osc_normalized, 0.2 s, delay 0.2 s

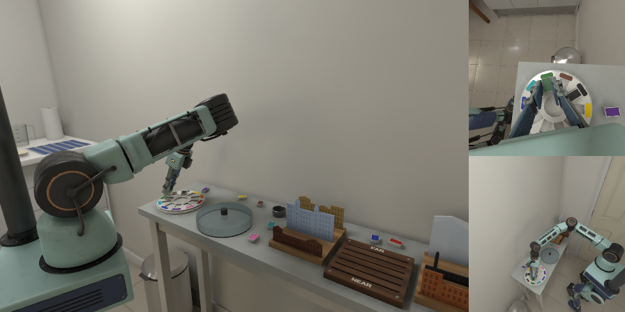R 347 490 65, -28 33 -90, 77 64 0, 21. Base. Camera 59 -591 504, 47 84 -28, 87 -50 -4

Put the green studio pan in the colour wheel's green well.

[0.001, -0.002, -0.004, 0.000, 0.000, 0.000, 0.78, 0.000, 0.000, 0.000]
